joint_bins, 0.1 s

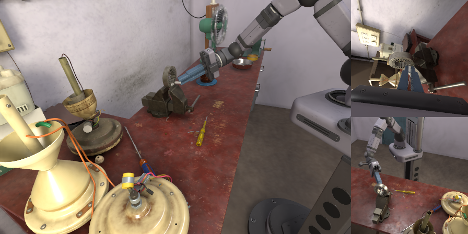R joints -31 35 104 -78 -53 126, 433 475 158, 4 94 -35, 10 -35 -93, 8. Torso joints 680. Camera -283 751 468, 80 -26 -54, -35 -94 -6

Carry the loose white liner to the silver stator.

128 128 128 128 128 128 14 128
